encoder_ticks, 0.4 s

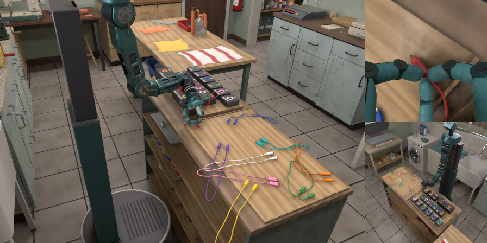R joints -14 5 85 -67 -103 -85, 398 -86 900, 0 -46 -89, 0 89 -46, 8, tips 0 -14 134, 10 6 135, -10 6 135. Torso joints 809. Base. Camera -161 -1193 1717, 33 77 -54, 92 -39 1
1883,2109,3016,1291,870,1085,8,0,-14,134,10,6,135,-10,6,135,809,0,0,2048

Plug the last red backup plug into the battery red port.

1883,2105,3085,1275,844,1022,4,0,-13,135,7,4,133,-8,4,133,809,0,0,2048
